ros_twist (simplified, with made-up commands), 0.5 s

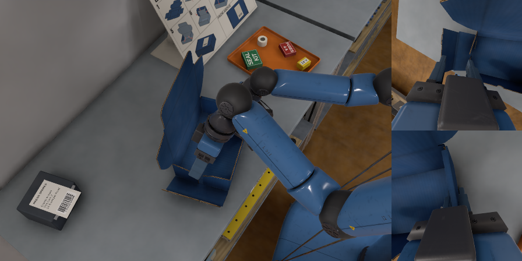R 540 -128 821, 48 1 -88, 5 -100 1, 14. L 510 137 966, 25 32 -92, 3 -95 -32, 50. Base. Camera 324 530 1818, 23 -48 -85, -92 -38 -4

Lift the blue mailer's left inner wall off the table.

right_twist: {linear: {x: 0.000, y: 0.000, z: 0.000}, angular: {x: 0.00, y: 0.00, z: 0.00}}
right_gripper: {position: 0.010}
left_twist: {linear: {x: 0.004, y: 0.205, z: -0.033}, angular: {x: -0.48, y: -0.03, z: 0.01}}
left_gripper: {position: 0.050}
cmd_vel: {linear: {x: 0.000, y: 0.000}, angular: {z: 0.000}}
